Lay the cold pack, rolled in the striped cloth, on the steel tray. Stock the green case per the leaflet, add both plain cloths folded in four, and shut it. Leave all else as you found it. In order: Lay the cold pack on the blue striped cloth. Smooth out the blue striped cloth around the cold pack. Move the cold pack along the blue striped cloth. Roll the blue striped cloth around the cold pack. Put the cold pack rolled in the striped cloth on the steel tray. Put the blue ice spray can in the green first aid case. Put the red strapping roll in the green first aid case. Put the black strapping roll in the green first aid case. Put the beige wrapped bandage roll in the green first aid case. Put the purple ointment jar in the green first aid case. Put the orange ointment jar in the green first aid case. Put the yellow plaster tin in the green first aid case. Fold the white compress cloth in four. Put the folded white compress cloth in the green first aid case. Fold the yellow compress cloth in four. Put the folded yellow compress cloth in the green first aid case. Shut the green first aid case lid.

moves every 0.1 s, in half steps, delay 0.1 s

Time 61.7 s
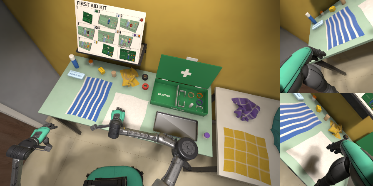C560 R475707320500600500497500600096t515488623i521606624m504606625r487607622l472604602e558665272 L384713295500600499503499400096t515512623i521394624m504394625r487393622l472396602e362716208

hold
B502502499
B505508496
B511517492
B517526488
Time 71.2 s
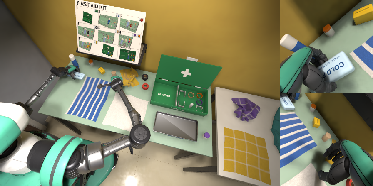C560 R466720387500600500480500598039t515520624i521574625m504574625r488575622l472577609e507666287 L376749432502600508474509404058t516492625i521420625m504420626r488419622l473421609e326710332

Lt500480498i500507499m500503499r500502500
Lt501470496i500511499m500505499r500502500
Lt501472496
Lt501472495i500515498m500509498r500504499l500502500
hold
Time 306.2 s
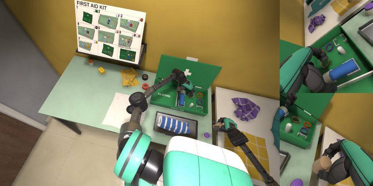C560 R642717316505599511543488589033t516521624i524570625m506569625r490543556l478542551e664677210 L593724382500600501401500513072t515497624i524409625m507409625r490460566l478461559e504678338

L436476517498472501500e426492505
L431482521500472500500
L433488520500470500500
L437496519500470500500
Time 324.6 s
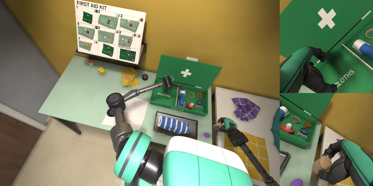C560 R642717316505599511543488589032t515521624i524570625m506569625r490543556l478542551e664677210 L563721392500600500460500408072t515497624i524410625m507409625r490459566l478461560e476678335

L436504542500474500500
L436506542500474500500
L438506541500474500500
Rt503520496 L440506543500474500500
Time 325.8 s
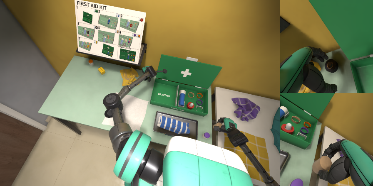C560 R642717316505599511543488589033t515521625i524569625m507569625r490543556l478542551e664677210 L528732423500600499512499401072t515497624i524410625m507409625r490459566l478461560e474678334

L478546547503492501500
L486536534
L492522521
L497510509
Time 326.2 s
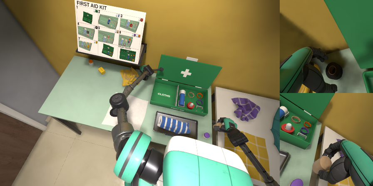C560 R642717316505599511543488589033t515521625i524569625m507569625r490543556l478542551e664677210 L525740431500600499515500401072t515497624i524410625m507409625r490459566l478461560e481680336

Rt503520495
L499500498500500500500
hold
L500500500
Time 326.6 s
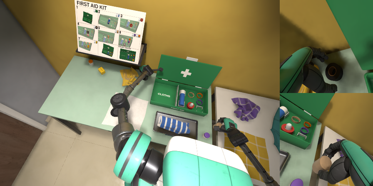C560 R642717316505599511543488589033t516521625i524569625m507569625r490543556l478542551e664677210 L524740431500600500515500401072t515497624i524410625m507409625r490459566l478461560e481680336

L501502502
L501506504
L500514506
L500522506
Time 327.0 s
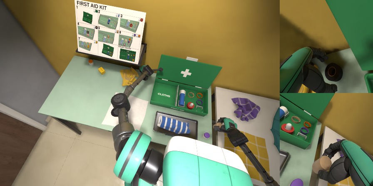C560 R642717316505599511543488589033t516521625i524569625m507569625r490543556l478542551e664677210 L524741431500600500515500401072t515497624i524410625m507409625r490459566l478461560e482681336

L499526504
L498526501
L500520500
L500512500
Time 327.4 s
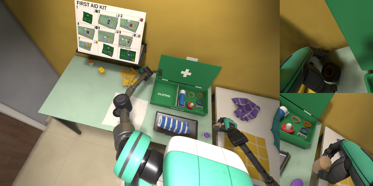C560 R642717316505599511543488589033t516521625i524569625m507569625r490543556l478542551e664677210 L524747432500600500515500401072t515497624i524410625m507409625r490459566l478461560e485683335

L500504500
hold
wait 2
Lt500494500i500506500m500506500
Lt500488500i500511500m500511500
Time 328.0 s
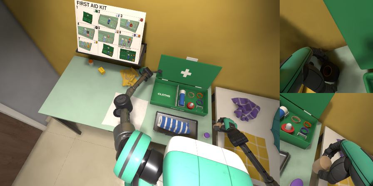C560 R642717316505599511543488589033t516521625i524569625m507569625r490543556l478542551e664677210 L524748432500600500515500401072t515497624i524410625m507409625r490459566l478461560e486683335

Lt500487500i500512500m500512500
Lt500489500i500512500m500512500
Lt500499500i500501500m500501500
Lt500494499i500502499m500501499r500500498l501499499
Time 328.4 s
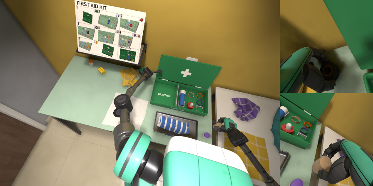C560 R642717316505599511543488589033t516521625i524569625m507569625r490543556l478542551e664677210 L524748432500600500515500401048t515486625i524422626m507422625r490459566l478461560e486683335

Lt501486498i499504499m499504499r500500497l501499497
Rt503521495m499492498 Lt501484497i499507499m499507498
Lt501483497i499510499m500510498r500500497l501500497
Li499511499r500500497
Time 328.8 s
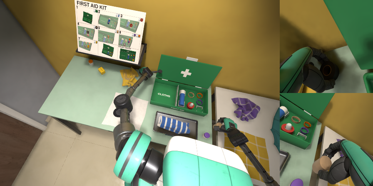C560 R642717316505599511543488589033t516521625i524570625m506569625r490543556l478542551e664677210 L524748432500600500515500401047t515483624i523421625m506421625r490459563l479460557e486683335

Ll500500498
Lr500500497l500500498
hold
Li499509499r500499497l500499498
hold
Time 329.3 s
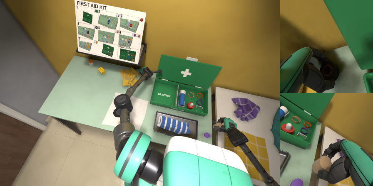C560 R642717316505599511543488589033t516521625i524570625m506568625r490543556l478542551e664677210 L524748432500600500515500401046t515484624i524423625m507422625r490459560l479460554e486683335

hold
Lr500499498l500499498
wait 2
L499488498
L499476496
L501456491
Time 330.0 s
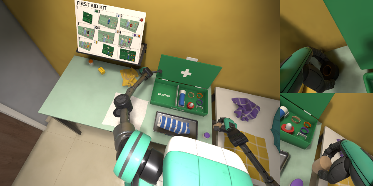C560 R642717316505599511543488589033t516521625i524570625m506568625r490543556l478542551e664677210 L524746432500600500515500401046t515484624i524423625m507422625r490458556l478459551e484682335

L505440484499502498500e465480501
L509436470e455478498
L515444455500502500500
L523450448500508500500
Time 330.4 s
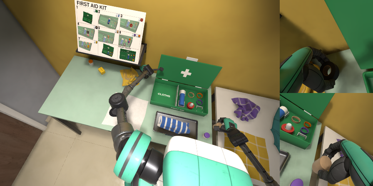C560 R642717316505599511543488589033t516521625i524570625m506568625r490543556l478542551e664677210 L526735427501600500514500401046t515484624i524423625m507422625r490458556l478459551e476679335

Rt501521495 L528458444498514501500
L534466445498516501500
L539472445498518501500
L543480446498522501500
